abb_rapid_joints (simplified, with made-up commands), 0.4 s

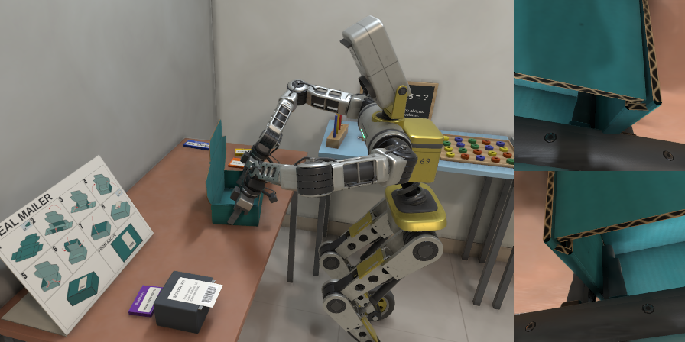R joints 99 23 -112 99 -118 65 -93, 535 -70 799, 52 -1 -85, 1 100 0, 8. L joints 100 38 -117 102 65 -57 75, 535 165 782, 47 -1 -88, 0 100 -1, 9. Torso joints 283. Base. Camera 361 1294 1565, 7 -88 -47, -100 -8 0
T_ROB_R: MoveAbsJ [98.6,23.2,-112.3,98.7,-118.2,65.0,-93.3], v10, fine, tool0;
T_ROB_R: g_MoveTo 8.2;
T_ROB_L: MoveAbsJ [100.2,38.3,-116.9,102.4,64.8,-57.3,74.8], v10, fine, tool0;
T_ROB_L: g_MoveTo 8.9;
Set_torso [283.5];
Set_base [0.0,0.0,0.0];

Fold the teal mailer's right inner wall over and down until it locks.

T_ROB_R: MoveAbsJ [98.2,23.4,-112.0,98.0,-116.7,64.4,-94.4], v20, fine, tool0;
T_ROB_R: g_MoveTo 23.2;
T_ROB_L: MoveAbsJ [99.7,38.1,-117.0,102.0,64.8,-57.0,74.9], v10, fine, tool0;
T_ROB_L: g_MoveTo 6.4;
Set_base [0.0,-0.1,0.0];
